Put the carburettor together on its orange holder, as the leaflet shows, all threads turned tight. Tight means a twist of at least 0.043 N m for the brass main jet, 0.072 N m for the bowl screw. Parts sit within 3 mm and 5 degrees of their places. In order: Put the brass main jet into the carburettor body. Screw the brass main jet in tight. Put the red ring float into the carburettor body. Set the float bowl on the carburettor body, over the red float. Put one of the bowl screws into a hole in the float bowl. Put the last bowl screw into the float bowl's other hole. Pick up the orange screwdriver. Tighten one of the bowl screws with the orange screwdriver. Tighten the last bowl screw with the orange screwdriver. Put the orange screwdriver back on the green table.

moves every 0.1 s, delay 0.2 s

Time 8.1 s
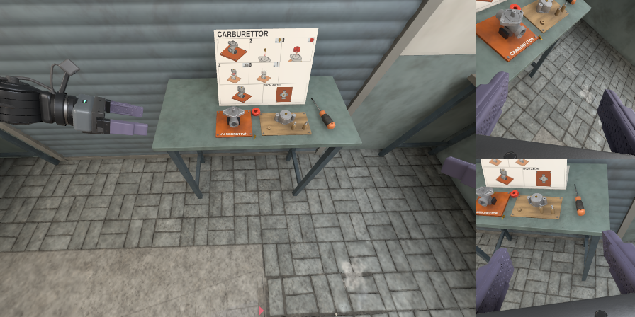C561 R599565289482556581596493527094e641563176 L439590331581553526546470416094e364575243 E498561

hold
B500500502
B499498509
B499496518
B498495527
B498493536
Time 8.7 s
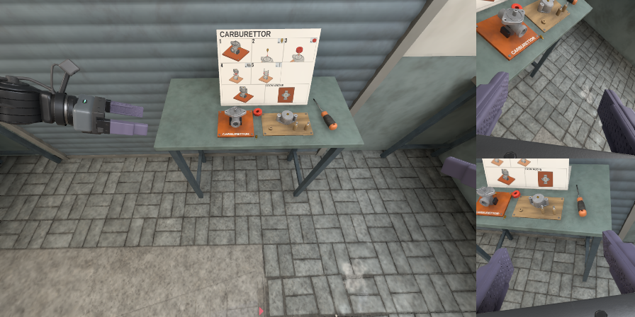C561 R598565291480556581596493528094e642563178 L437590330580553527548470417094e364575241 E498561

B498491544
B497490551
B497489558
B497488564
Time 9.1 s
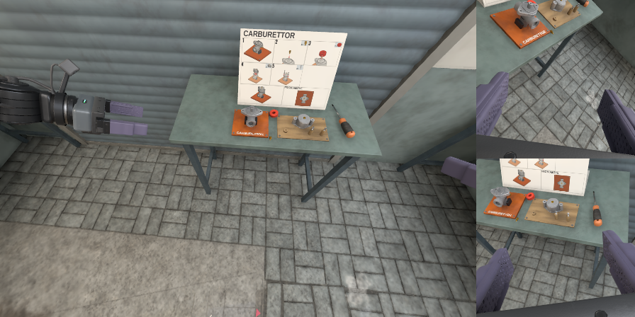C561 R592560292479556580595493530094e639559180 L431585328580553529549470418094e359570237 E498561

B496487569
B496486573
B496485576
B496484578
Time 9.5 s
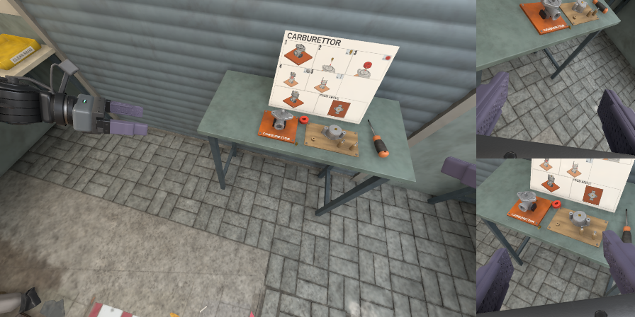C560 R593564290478556580595493531094e641562178 L431589324580553530550470419094e361574232 E498561

B496484580
B496485581
B495485580
B493487578
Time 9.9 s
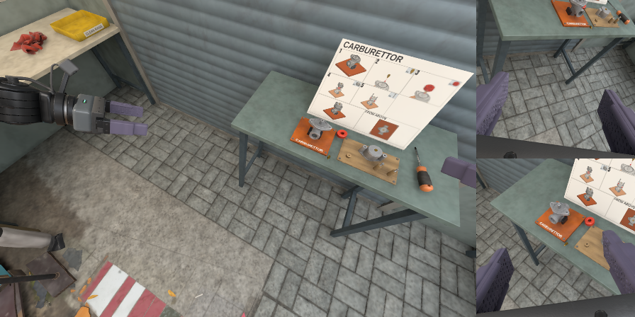C561 R594564293476556580594493533094e644562183 L431589324579553532552470420094e363574231 E498561

B491489575
B491491571
B492492567
B492493561
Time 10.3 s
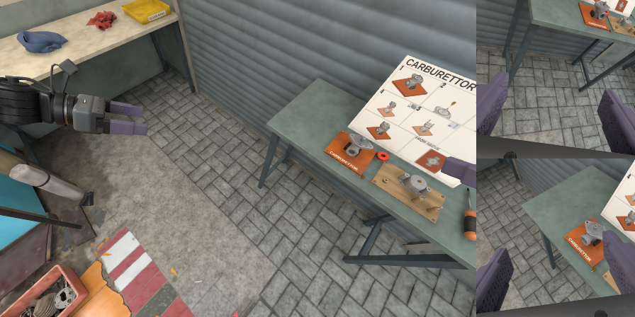C560 R593568293479556580595493529094e637566177 L432593330580553528549470418094e360578244 E498561

B493495554
B494496547
B495496540
B496497532
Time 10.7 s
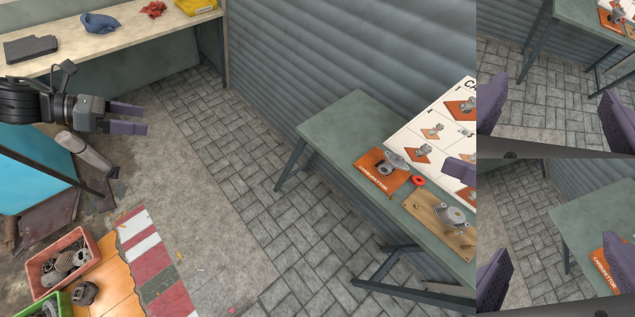C560 R597561293478556580595493531094e645559182 L436586327580553530550470419094e365571236 E498561

B499499524
B500500515
hold
hold
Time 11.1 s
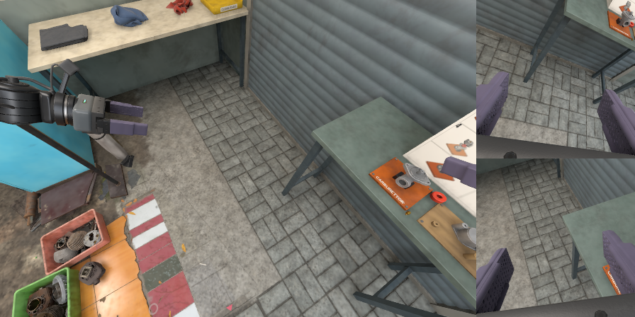C561 R599569292481556581596493528094e642567180 L438594333581553527547470417094e364579244 E498561

hold
hold
hold
hold
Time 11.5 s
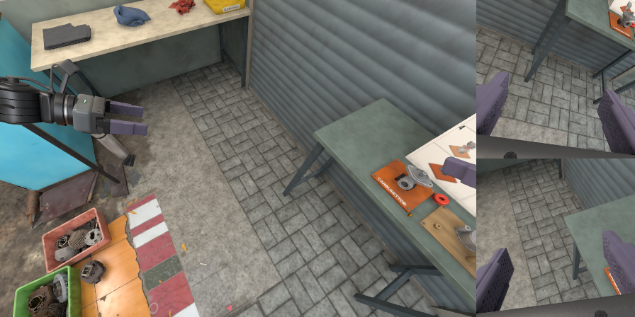C561 R600569291482556581596493527094e642567178 L440594333581553526546470416094e365579245 E498561

hold
R500499500 L500499500
R500495500e500495500 L500495500e500495500
R500490500e500490500 L500490500e500490500
R500485500e500484499 L500485500e500485500
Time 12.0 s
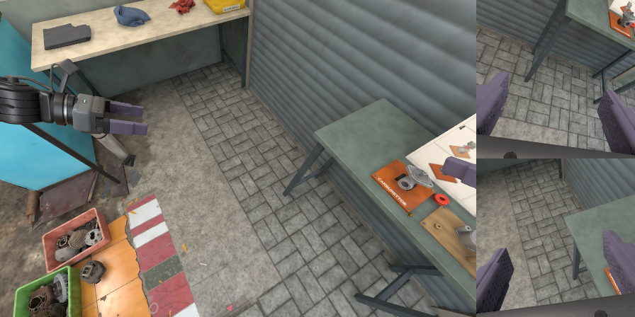C561 R600565287482556581596493527094e642564174 L440591329581553526546470416094e365576241 E498561

R500481500e500480499 L500481500e500480500
R500477500e500477500 L500477500e500476500
R500473500e501476502 L500474500e500476501
R500473500e501476503 L500473500e500476501
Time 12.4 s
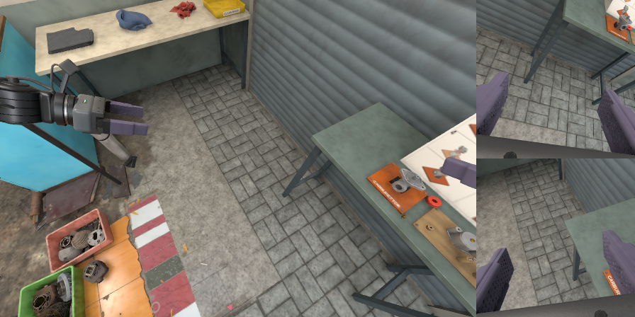C561 R598563289481556581596493528094e642562176 L438588329581553527547470417094e364573240 E498561

R500475500e501477502 L500474500e500477501
R500478500e500478501 L500477500e500478500
R500481500e500480500 L500481500e500480500
R500479500e500479500 L500479500e500479500
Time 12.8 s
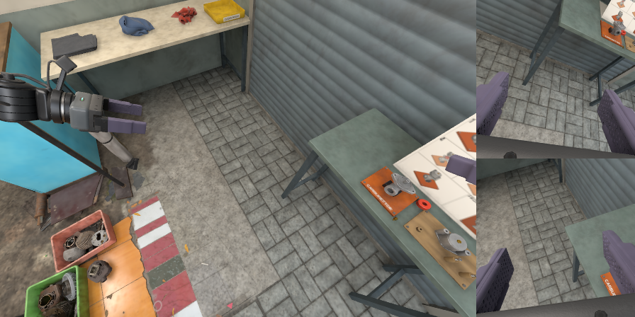C561 R598559282481556581596493527094e642559171 L438584323581553527547470417094e364571235 E498561

R500479500e500478499 L500479500e500479500
R500478500e500478500 L500478501e500478500
R500480500e500480500 L500480500e500479500
R500480500e500480500 L500479500e500480500
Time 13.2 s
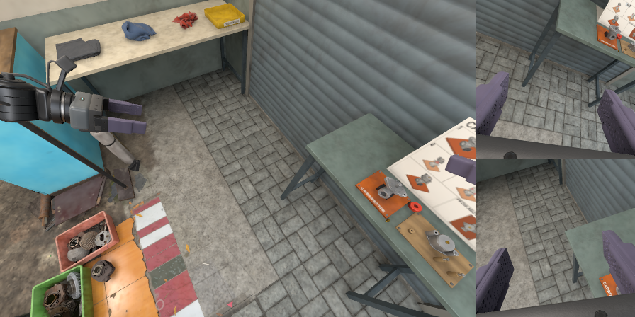C560 R597558291481556581596493528094e642559180 L437583331581553527547470417094e363570242 E498561

R500481500e500481500 L500482500e500481500
R500483500e500481499 L500483500e500482500
R500481500e500480499 L500481500e500480500
R500478500e500478500 L500477500e500478500
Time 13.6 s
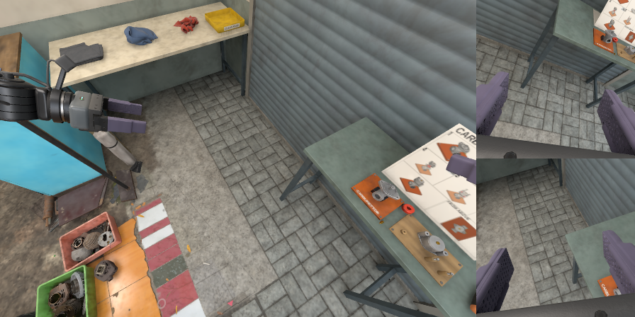C560 R599561287482556581596493526094e642561174 L439586329581553526546470416094e364573241 E498561

R500479500e500479500 L500479500e500479500
R500480500e500479500 L500480500e500479500
R500479500e500478499 L500479500e500478500
R500481500e499478498 L500480500e500479499
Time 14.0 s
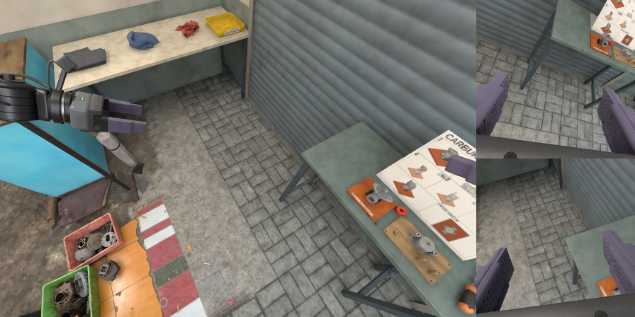C561 R595561288481556581596493527094e639561176 L435586329581553527547470417094e361572240 E498561

R500485500e499481496 L500486500e499482498
R500490500e499488497 L500491500e499488499
R500495500e500495500 Le500495500
L500498500
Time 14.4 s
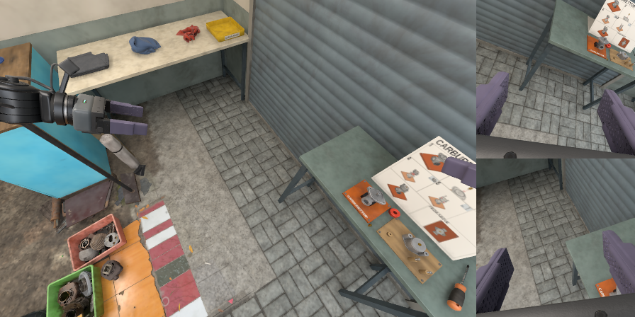C561 R598565286482556581596493527094e641564173 L438590328581553526546470416094e363576240 E498561

hold
R500500500
hold
hold
E488498
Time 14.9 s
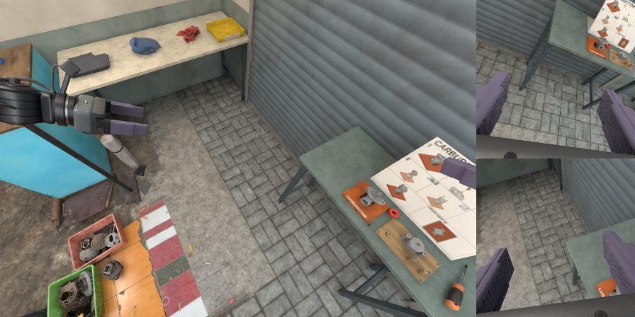C561 R598566286482556581596493527094e640564173 L438591328581553526546470416094e363576240 E498561

E463495
E430491
E398486
E373483
E360481
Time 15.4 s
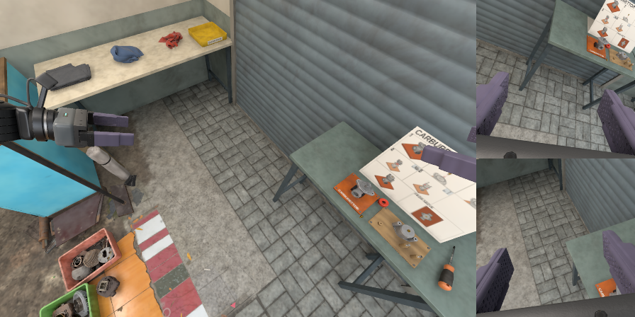C560 R593565295475556579593493535094e645563186 L430590322578553533554470421094e363575228 E488559

E358480
E370482
E393485
E426490
